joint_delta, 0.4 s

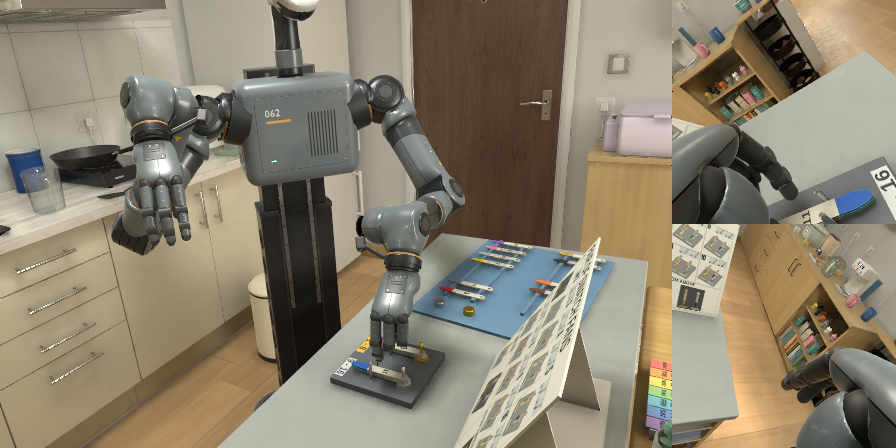R joints 19 38 9 138 41 -114 28, 480 -302 324, 0 1 -100, 100 0 0, 96, tips 17 -13 122, 29 106 123, 6 107 125, -18 107 121. L joints 30 23 -41 96 27 -65 18, 600 11 74, 1 -4 -100, -83 56 -3, 14, tips 17 -25 124, 25 -67 125, 6 -44 75, -13 -40 66. Torso joints 707. Base. Camera 1334 -259 596, -91 24 -34, 28 96 -7

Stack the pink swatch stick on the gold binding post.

R499500501499500501499500t500500500 L371623560680544478461501t500500500i499500500m500500500r500500500 B500500500
